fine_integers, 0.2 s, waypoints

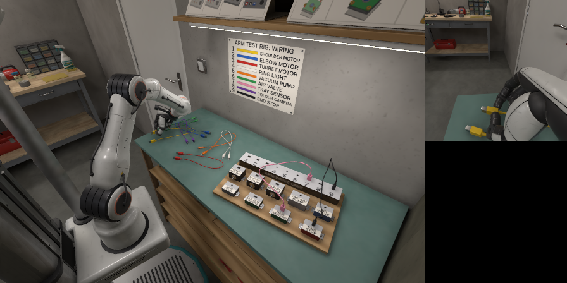R 368 546 31, -53 9 -84, 17 99 -1, 0, tips 24 52 154, 27 80 157, 9 64 89, -14 60 80, -31 59 73. Base. Camera 157 -546 731, 38 70 -60, 85 -52 -7
36763,54553,3138,-2241,-25650,-566,0,2432,5230,15428,2661,7992,15689,910,6424,8896,-1404,6004,7976,-3079,5906,7278,0,0,0

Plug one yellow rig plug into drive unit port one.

36834,54490,3559,-2320,-25728,-516,0,2551,6122,15041,2801,7089,15191,912,6435,8898,-1448,5976,7956,-3018,5899,7277,-1,3,0
